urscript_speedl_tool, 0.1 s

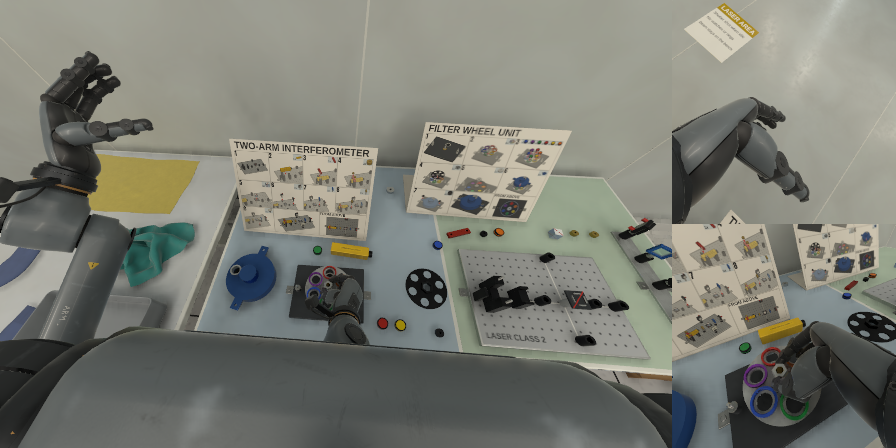R -16 600 179, -51 78 37, 72 14 68, 7, tips 17 28 123, 25 59 125, 6 45 64, -14 43 57. L -342 192 358, 76 -15 63, 63 42 -66, 96, tips 17 13 122, 29 -106 123, 6 -107 125, -18 -107 121. Base. Head 4 58. Camera 674, 0 85 53, 100 0 0

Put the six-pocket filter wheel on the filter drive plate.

speedl(in_tool([-0.041, 0.010, 0.050, 0.00, 0.00, 0.00]), a=5) # right
rq_move(255) # right
set_thumb([0.000, 0.000, 0.000]) # right
set_index([0.000, 0.000, 0.000]) # right
set_middle([0.000, 0.000, 0.000]) # right
set_ring([0.000, 0.000, 0.000]) # right
speedl(in_tool([0.000, 0.000, 0.000, 0.00, 0.00, 0.00]), a=5) # left
rq_move(0) # left
set_thumb([0.000, 0.000, 0.000]) # left
set_index([0.000, 0.000, 0.000]) # left
set_middle([0.000, 0.000, 0.000]) # left
set_ring([0.000, 0.000, 0.000]) # left
set_base([0.000, 0.000, 0.00])
set_head([0.00, 0.00])
